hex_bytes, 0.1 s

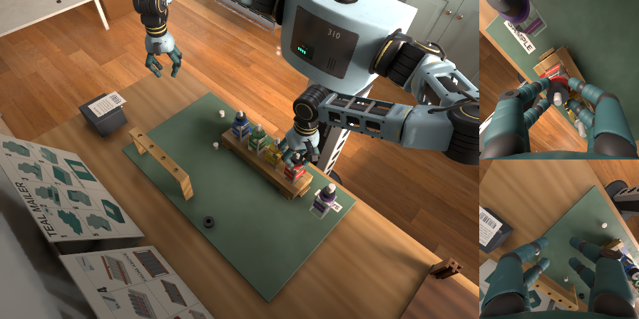R -235 633 787, 0 100 0, 100 0 3, 30, tips 19 -23 131, 19 23 131, -19 23 131, -19 -23 131. L 170 712 493, 0 100 0, -99 0 -17, 24, tips 19 20 130, 19 -20 130, -19 -21 130, -19 20 130. Base. Camera 1659, 0 83 56, 100 -1 0

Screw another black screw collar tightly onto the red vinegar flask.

800800800800800800BC08008008008008008008008008008008008008008008008008005FFDE280080C8058007EC804800800800800800800800800800
